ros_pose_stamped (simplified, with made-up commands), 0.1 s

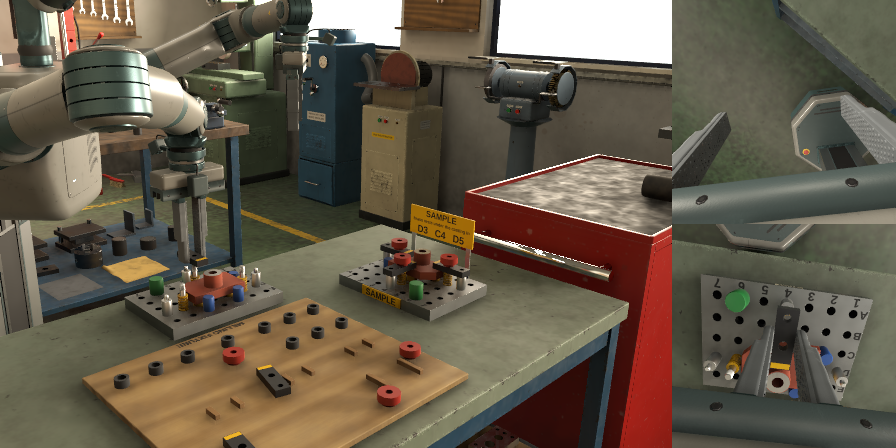R 393 -194 93, 0 0 -100, 72 69 0, 23. L 556 260 273, 0 0 -100, 0 -100 0, 128. Base. Camera 684 -1390 540, -2 95 -31, 100 2 1
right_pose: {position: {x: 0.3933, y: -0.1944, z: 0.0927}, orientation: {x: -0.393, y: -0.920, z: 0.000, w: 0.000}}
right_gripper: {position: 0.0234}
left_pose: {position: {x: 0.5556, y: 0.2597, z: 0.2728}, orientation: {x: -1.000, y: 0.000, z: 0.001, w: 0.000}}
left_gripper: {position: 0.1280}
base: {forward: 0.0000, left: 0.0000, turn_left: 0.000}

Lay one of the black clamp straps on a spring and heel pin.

right_pose: {position: {x: 0.3923, y: -0.1936, z: 0.0848}, orientation: {x: -0.393, y: -0.920, z: 0.002, w: -0.001}}
right_gripper: {position: 0.0138}
left_pose: {position: {x: 0.5558, y: 0.2598, z: 0.2727}, orientation: {x: -1.000, y: 0.000, z: 0.002, w: 0.000}}
base: {forward: 0.0003, left: -0.0001, turn_left: 0.000}
